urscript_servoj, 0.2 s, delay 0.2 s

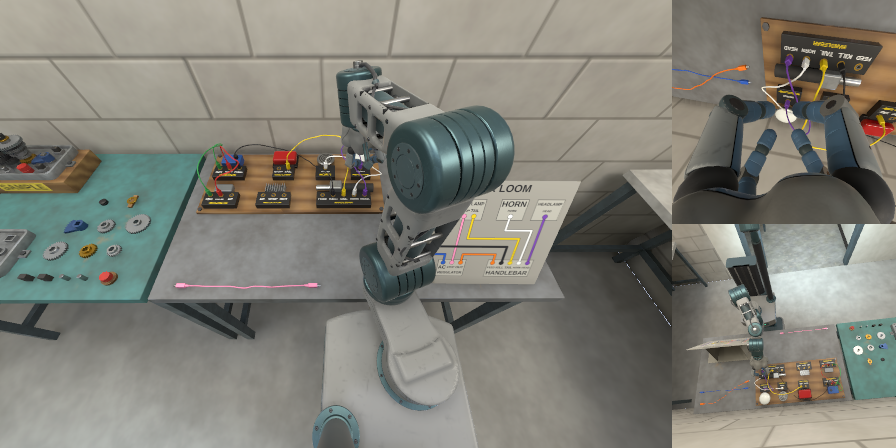R joints -20 -3 -7 118 24 48 -50, 584 103 1050, 39 -13 -91, 58 80 14, 38, tips 0 -29 158, 28 0 158, 0 28 158, -29 0 158. Torso joints 577. Base. Head 2 56. Camera 11 166 1536, 56 2 -83, 3 -100 0
servoj([-0.3427, -0.0550, -0.1275, 2.0563, 0.4119, 0.8452, -0.8772])
rq_move(194)
set_thumb([0.000, -0.029, 0.158])
set_index([0.028, 0.000, 0.158])
set_middle([0.000, 0.028, 0.158])
set_ring([-0.029, 0.000, 0.158])
set_torso([0.577])
set_base([0.000, 0.000, 0.0000])
set_head([0.0317, 0.9822])

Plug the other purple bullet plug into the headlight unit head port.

servoj([-0.4579, -0.0407, -0.1963, 2.4873, 0.3874, 0.3736, -0.3753])
set_index([0.029, 0.000, 0.157])
set_ring([-0.028, 0.000, 0.157])
set_base([0.000, 0.000, -0.0003])
